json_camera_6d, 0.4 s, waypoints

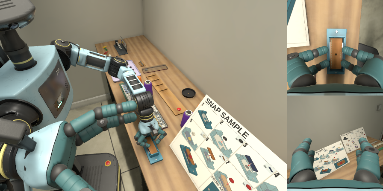R -23 80 231, 100 0 4, 3 81 -58, 112, tips 19 -66 131, 19 66 131, -19 66 131, -19 -66 131. L 37 221 747, 17 91 37, -93 27 -24, 26, tips 19 21 109, 19 -21 109, -19 -21 109, -19 21 109. Base. Camera 703, -4 -75 -66
{"right": {"position": [-0.023, 0.080, 0.231], "rotation": [0.033, -0.584, -0.811, 0.026, 0.812, -0.583], "gripper": 0.112, "thumb": [0.019, -0.066, 0.131], "index": [0.019, 0.066, 0.131], "middle": [-0.019, 0.066, 0.131], "ring": [-0.019, -0.066, 0.131]}, "left": {"position": [0.037, 0.221, 0.747], "rotation": [0.321, 0.307, -0.896, -0.932, 0.272, -0.240], "gripper": 0.026, "thumb": [0.019, 0.021, 0.109], "index": [0.019, -0.021, 0.109], "middle": [-0.019, -0.021, 0.109], "ring": [-0.019, 0.021, 0.109]}, "base": [0.000, 0.000, 0.000]}

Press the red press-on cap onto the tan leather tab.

{"right": {"position": [-0.023, 0.080, 0.231], "rotation": [0.032, -0.585, -0.811, 0.026, 0.811, -0.584], "gripper": 0.112, "thumb": [0.019, -0.066, 0.131], "index": [0.019, 0.066, 0.131], "middle": [-0.019, 0.066, 0.131], "ring": [-0.019, -0.066, 0.131]}, "left": {"position": [0.122, 0.101, 0.815], "rotation": [0.514, 0.270, -0.814, -0.779, 0.544, -0.311], "gripper": 0.026, "thumb": [0.019, 0.021, 0.109], "index": [0.019, -0.021, 0.109], "middle": [-0.019, -0.021, 0.109], "ring": [-0.019, 0.021, 0.109]}, "base": [0.000, 0.000, 0.000]}
